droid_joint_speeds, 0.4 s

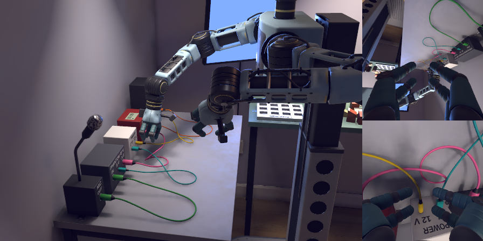R joints 73 21 -101 79 75 -57 -22, 515 -25 62, 14 20 -97, 7 98 21, 31, tips 19 -23 109, 19 24 109, -19 23 109, -19 -23 109. L joints 83 128 -86 136 132 -72 -166, 271 315 294, 17 -65 -74, 97 25 0, 25, tips 19 21 131, 19 -20 131, -19 -20 131, -19 21 131. Torso joints 752. Base. Camera 240 1222 717, 11 -91 -41, -99 -11 -2

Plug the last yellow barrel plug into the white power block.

[0.35, 0.02, 0.02, 0.72, 0.22, -0.67, 0.57, 0.72, 0.000, 0.000, 0.000, 0.000, 0.000, 0.000, 0.000, 0.000, 0.000, 0.000, 0.000, 0.000, 0.00, -0.01, 0.00, -0.01, 0.00, 0.00, 0.00, 0.77, 0.000, 0.000, 0.000, 0.000, 0.000, 0.000, 0.000, 0.000, 0.000, 0.000, 0.000, 0.000, -0.001, 0.000, 0.000, 0.000]
